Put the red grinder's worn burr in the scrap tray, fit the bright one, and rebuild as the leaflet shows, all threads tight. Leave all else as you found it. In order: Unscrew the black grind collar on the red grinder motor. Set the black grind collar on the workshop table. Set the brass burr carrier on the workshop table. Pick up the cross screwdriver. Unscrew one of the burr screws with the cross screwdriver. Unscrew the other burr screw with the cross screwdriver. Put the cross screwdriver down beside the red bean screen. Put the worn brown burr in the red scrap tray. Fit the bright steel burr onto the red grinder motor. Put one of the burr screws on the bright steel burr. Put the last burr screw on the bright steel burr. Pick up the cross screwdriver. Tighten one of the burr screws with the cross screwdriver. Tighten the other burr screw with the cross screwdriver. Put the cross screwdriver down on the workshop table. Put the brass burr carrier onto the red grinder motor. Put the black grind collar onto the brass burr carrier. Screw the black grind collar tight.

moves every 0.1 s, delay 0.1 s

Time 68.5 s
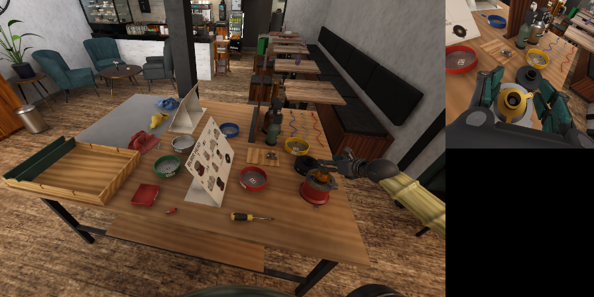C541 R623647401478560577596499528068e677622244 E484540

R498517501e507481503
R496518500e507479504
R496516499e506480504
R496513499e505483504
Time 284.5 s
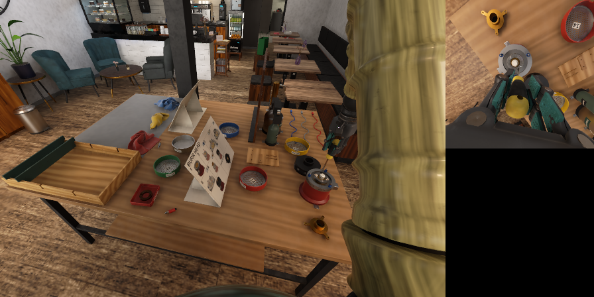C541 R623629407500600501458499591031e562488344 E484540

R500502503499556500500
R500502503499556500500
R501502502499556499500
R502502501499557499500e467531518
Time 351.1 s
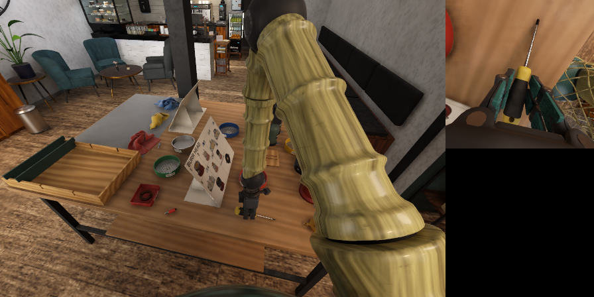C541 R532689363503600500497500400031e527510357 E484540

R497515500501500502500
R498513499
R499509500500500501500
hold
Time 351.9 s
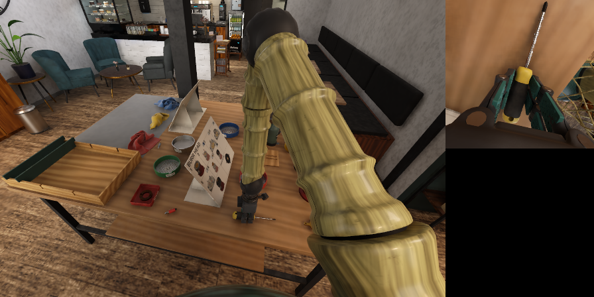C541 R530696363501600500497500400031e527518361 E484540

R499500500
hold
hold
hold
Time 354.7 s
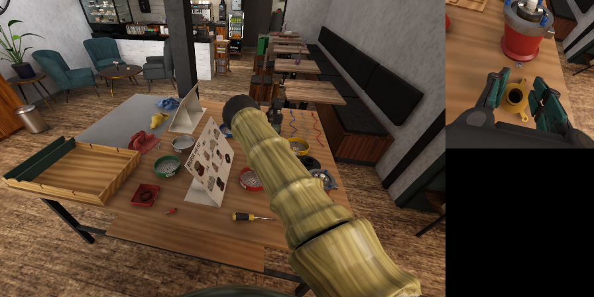C541 R611680354526571566593500463048e516568372 E484540

R503514502
R502517501e508512503
R501516500e505513502
R500513499e502512501
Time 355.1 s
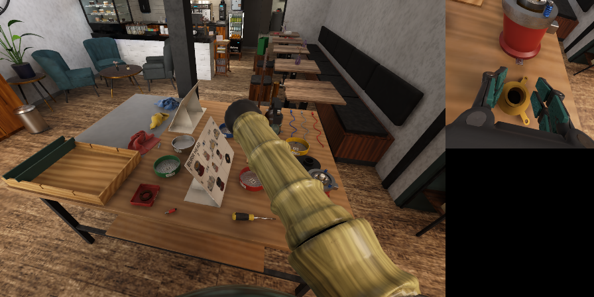C541 R611686355526571566593500463058e517572373 E484540

R499510500
R499507500
R500505500
hold
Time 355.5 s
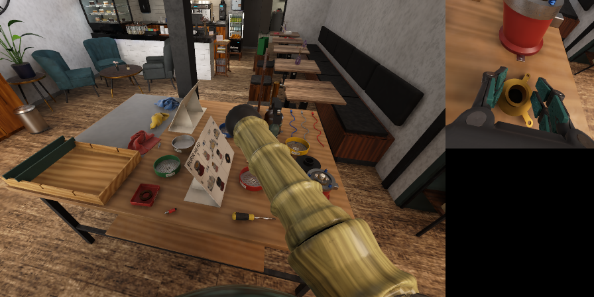C541 R611690355526571566593500463058e518576373 E484540

hold
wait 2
R500500499500500500460
R500500499500500500460
R499500500500500500460
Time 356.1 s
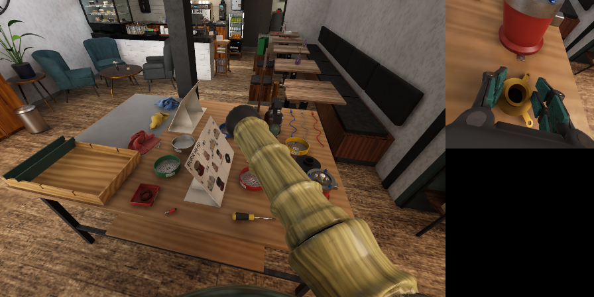C541 R612690355526571566593500463058e518577373 E484540

R499499500500500500460
R500500500500500500490
R500499500500500500490
R500499500500500500490
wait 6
R499499499
hold
hold
hold
R500492500
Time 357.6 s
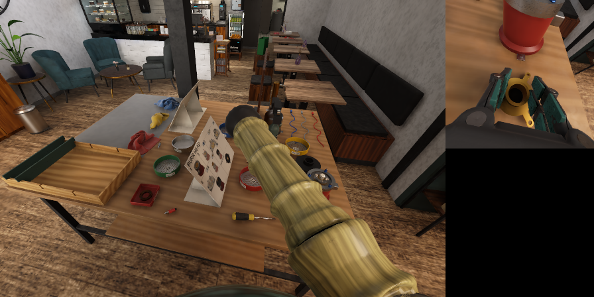C541 R611690355526571566593500463043e518577373 E484540

R500483501
R500471503496500502500
R501460506492500503500e497441495
R502450508490500504500
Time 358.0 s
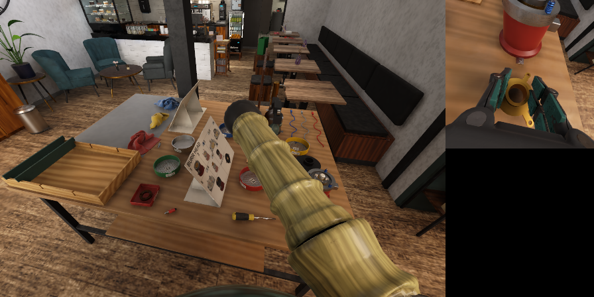C541 R611684355525573564593500463043e517569372 E484540

R502447510490501504500
R503446513492501503500
R504447517495500502500e496430476
R506452524500500500500e496445477
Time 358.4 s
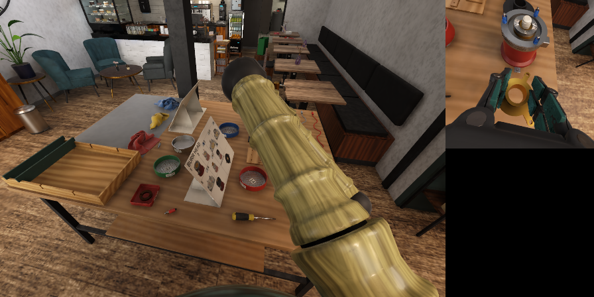C541 R612663360521582553593500462042e515538366 E484540

R508459531504501498500e492462480
R508471539506501497500e492479487
R508485544507501497500e495496496
R509500546507501497500e497513505
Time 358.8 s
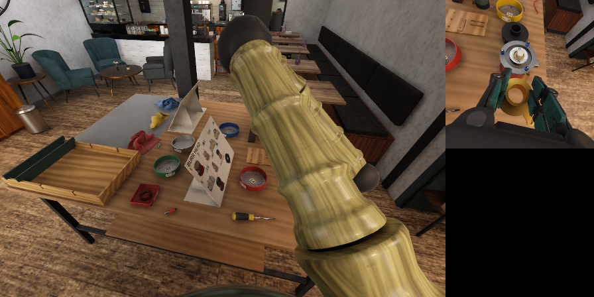C541 R615647371522581555592500462042e513520358 E484540

R510511544507501497500e499524511
R508517535507501497500e498530513
R504516523506501497500
R501509510504500498500
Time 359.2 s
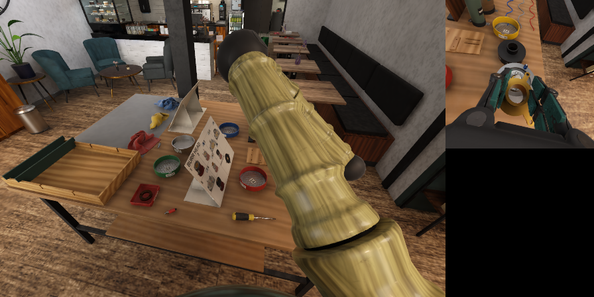C541 R619648390526574562592500461042e512528362 E484540

hold
hold
hold
hold
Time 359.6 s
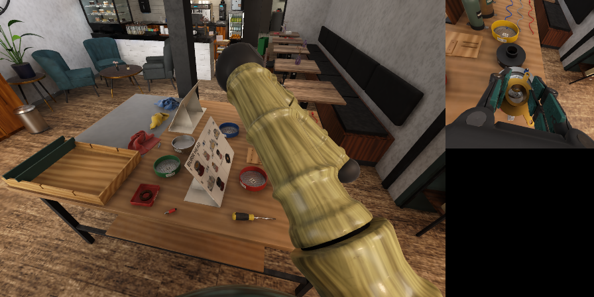C541 R620652394528571565592500460042e512533363 E484540

hold
R501500503
R504502508500501500500
R506503513
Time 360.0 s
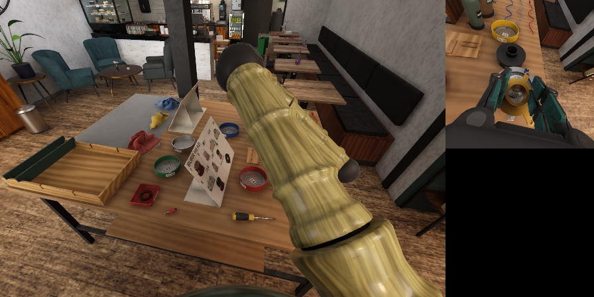C541 R620652395528571565592500460042e512534364 E484540

R507502516500501500500
R507501514
R505502509
R502504504
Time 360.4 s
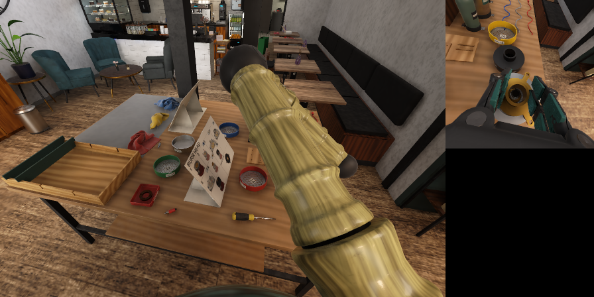C541 R623654401529571564591500459042e514535365 E484540

R500507501
R499507500
R499506499500501500500
R499503499
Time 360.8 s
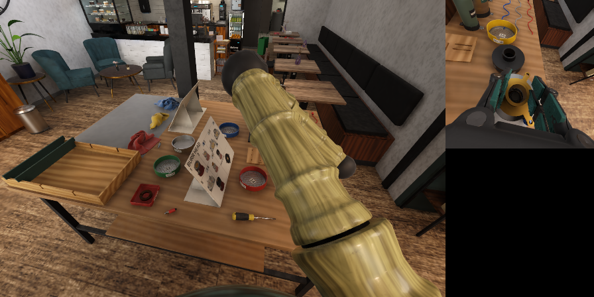C541 R624657402529571564591500459042e515538366 E484540

R499504499500500500500
hold
hold
R501502499
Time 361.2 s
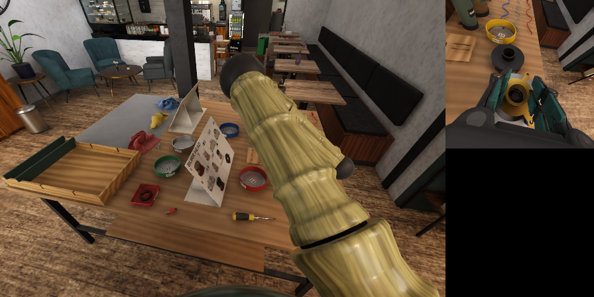C541 R624657402530570564591499458042e514539366 E484540

R501500500
hold
R500500501
R499500501
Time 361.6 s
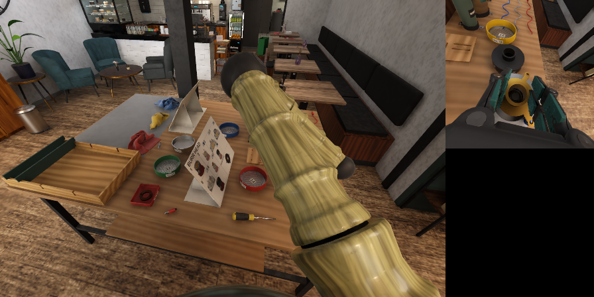C541 R624657402529570565591500459042e515539366 E484540

R498500501
R498500500
R498500499
R499500498
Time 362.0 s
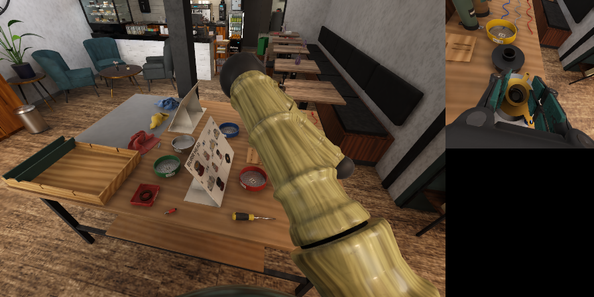C541 R624657402530571564591500459042e514539366 E484540

R500500497
R501500497
R501499498
R502499500
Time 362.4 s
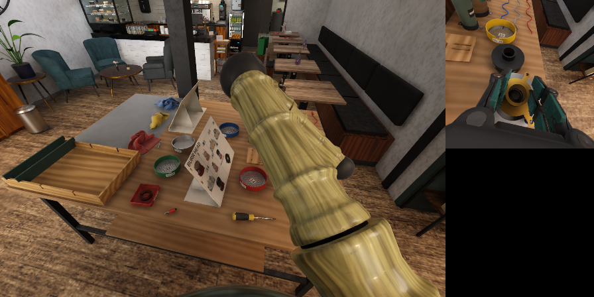C541 R624658402530571564591500458042e514539366 E484540

Re505499501
R501501501
R499503500
hold
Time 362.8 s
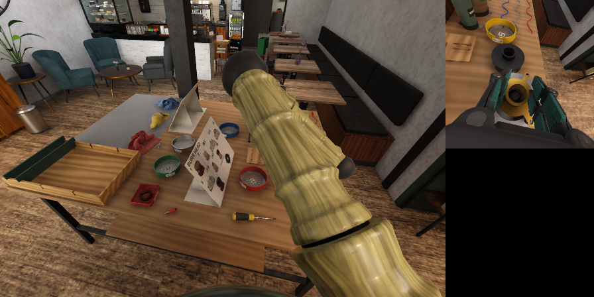C541 R624658402530571564591500458043e515538366 E484540

hold
hold
R500499500
R500500500500499500518
hold
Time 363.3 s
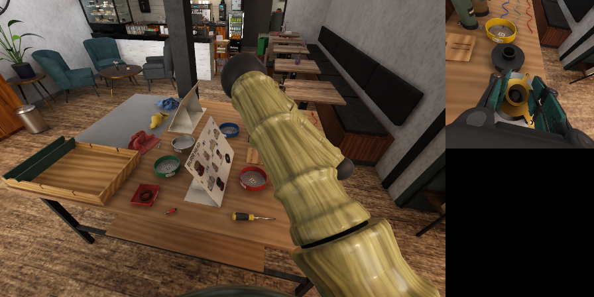C541 R624659402530571564591500458042e515539367 E484540

hold
hold
hold
hold
R500489500500500500510
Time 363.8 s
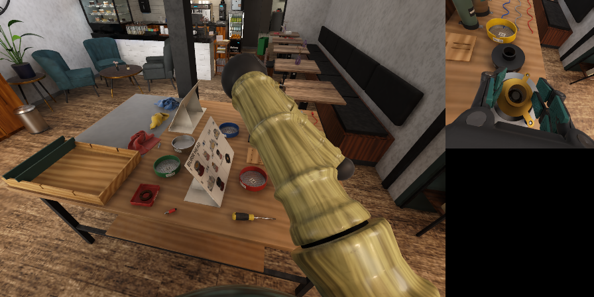C541 R624659402529571565591500459061e515539367 E484540

R500479500499500499500
R500478501496502496500
R500483502493503492500
R501487505490504489500e477492488
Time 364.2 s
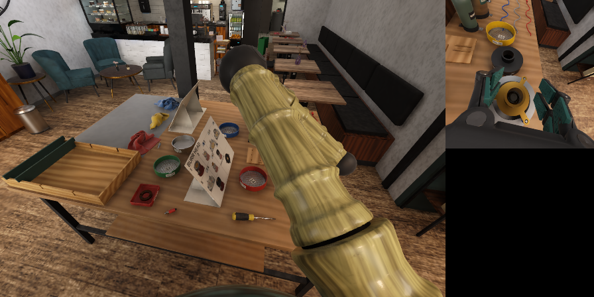C541 R624653402530571564591499458071e512534364 E484540

R501491508488505488500e479492488
R502493511487505488500e485495491
R503493513487504489500e492490493
R503492516486504489500
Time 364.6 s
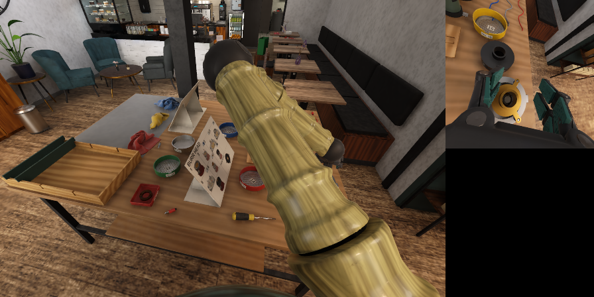C541 R625648406547574548586475455071e504531359 E484540

R503493518485504490500
R504493522485504491500
R505493525485503493500e572449496
R504495528485501497500e583457497
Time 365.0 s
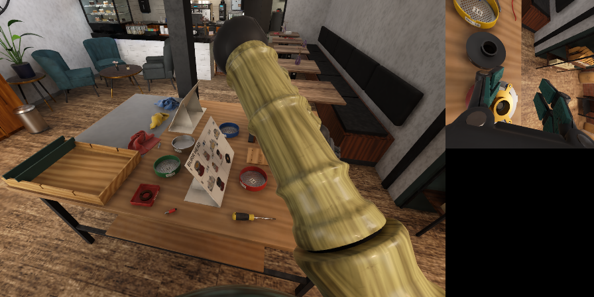C541 R627645413560574529578453458071e515518358 E484540

R503498529486501501500e580473499
R503500529487501504500e574487500
R503504527489499508500
R503507526490498511500
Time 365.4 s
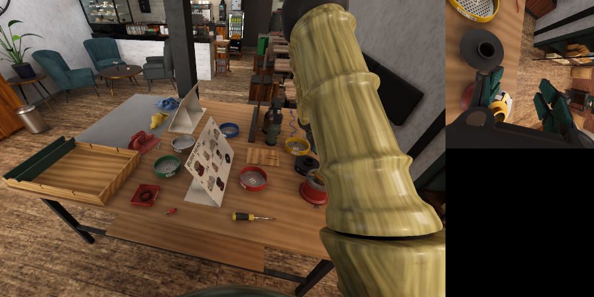C541 R628644426562578511577444468071e548505357 E484540

R504510525492498513500
R503514523494498515500
R502516521496498516500
R501518518498498517500
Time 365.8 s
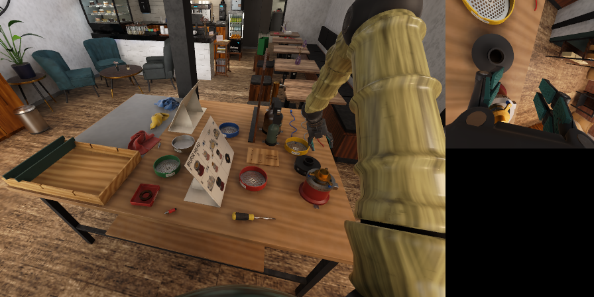C541 R629649437546589502587456477071e580509357 E484540

R501522514499498518500
R501525512499498517500
R500530510500498517500
R499534509501498517500e555545491
